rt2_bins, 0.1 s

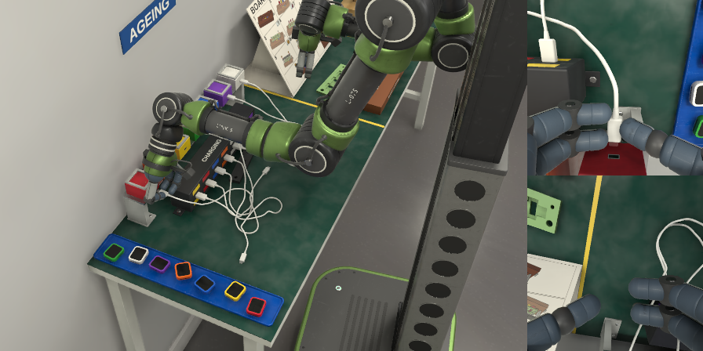R 337 -290 157, 8 1 -100, -15 99 0, 22, tips 0 -20 130, 12 19 131, -12 19 131. L 559 197 100, 4 -5 -100, 23 97 -4, 7, tips 0 12 129, 12 -11 131, -12 -12 130. Base. Camera 36 1174 1292, 19 -67 -72, -96 -27 0

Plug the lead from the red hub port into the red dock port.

0 128 128 128 128 128 128 211 128 128 128 128 128 128 128 128 128 130 128 129 128 129 129 255 128 128 128 128 128 128 128 128 128 128 128 128
